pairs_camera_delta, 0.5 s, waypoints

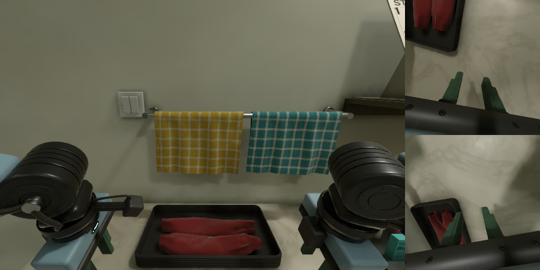R 205 233 316, 1 87 50, -1 50 -87, 35. L -187 233 318, 1 87 50, -1 50 -87, 36. Base. Head 0 15. Camera 1249, 0 -96 -26

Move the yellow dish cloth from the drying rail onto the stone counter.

R: position x=-27 y=-80 z=+20 rotation rx=+7.8 ry=+0.0 rz=+0.0 grip=+3 | L: position x=+15 y=-80 z=+19 rotation rx=+8.1 ry=-0.4 rz=-0.1 grip=+3 | base forward=+0 left=+0 turn_left=+0.0 | head pan=+0.0 tilt=-0.3
